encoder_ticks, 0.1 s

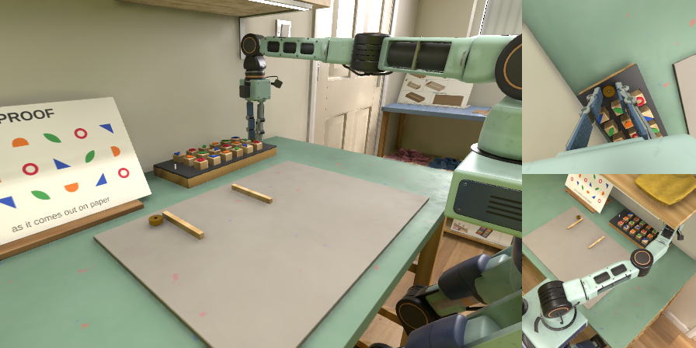R joints 24 87 92 39 -89 94 -64, 717 -56 59, 0 1 -100, -98 19 0, 32. Torso joints 315. Base. Camera 27 672 301, 63 -69 -36, -74 -67 0
2323,3033,3098,2494,1033,3118,1321,32,315,0,0,2048

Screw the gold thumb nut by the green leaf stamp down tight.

2330,3033,3105,2509,1025,3118,1029,32,314,0,0,2048
